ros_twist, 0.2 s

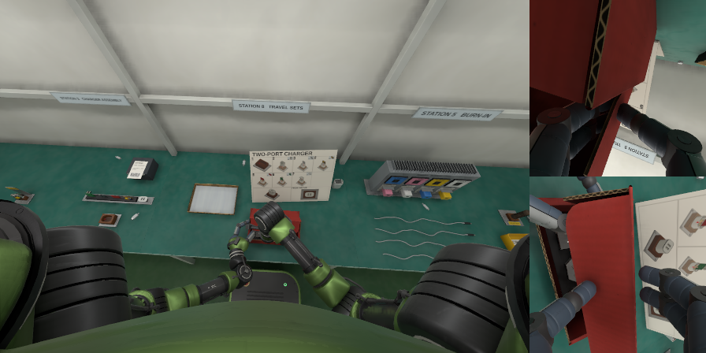R 358 0 183, 50 0 -86, 86 0 50, 42, tips 0 -30 146, 12 29 147, -12 29 147. L 379 86 104, 92 -36 -16, 35 93 -12, 0, tips 0 6 144, 12 -6 145, -12 -9 145. Base. Camera 99 5 1014, 51 2 -86, 5 -100 0

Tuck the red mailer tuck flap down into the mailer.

right_twist: {linear: {x: 0.000, y: 0.000, z: 0.000}, angular: {x: 0.00, y: 0.01, z: 0.01}}
right_gripper: {position: 0.042}
right_thumb: {thumb_x: 0.000, thumb_y: 0.001, thumb_z: -0.006}
right_index: {index_x: 0.000, index_y: 0.000, index_z: 0.000}
right_middle: {middle_x: 0.000, middle_y: 0.000, middle_z: 0.000}
left_twist: {linear: {x: 0.000, y: 0.000, z: 0.000}, angular: {x: 0.00, y: 0.00, z: 0.00}}
left_gripper: {position: 0.000}
left_thumb: {thumb_x: 0.000, thumb_y: 0.000, thumb_z: 0.000}
left_index: {index_x: 0.000, index_y: 0.000, index_z: 0.000}
left_middle: {middle_x: 0.000, middle_y: 0.000, middle_z: 0.000}
cmd_vel: {linear: {x: 0.000, y: 0.000}, angular: {z: 0.00}}
